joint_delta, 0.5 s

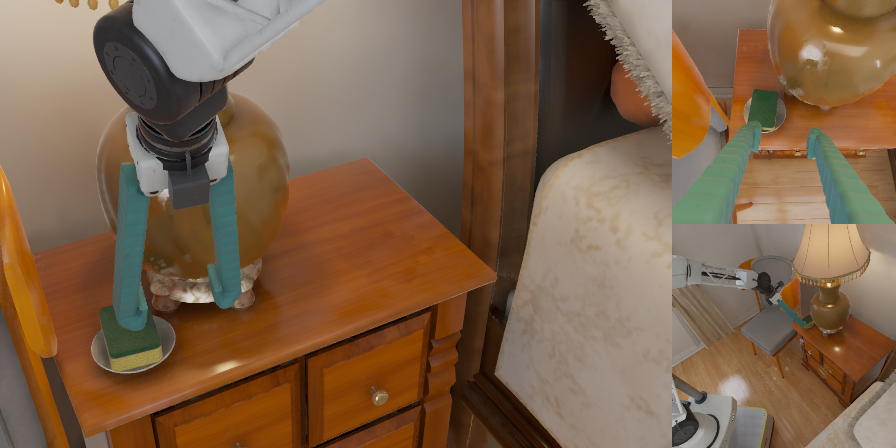R joints -57 21 107 -14 31 30, 584 709 163, 31 24 -92, 61 -79 0, 80. Torso joints 187. Camera -64 341 799, 78 22 -59, 27 -96 1

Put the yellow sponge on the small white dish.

done
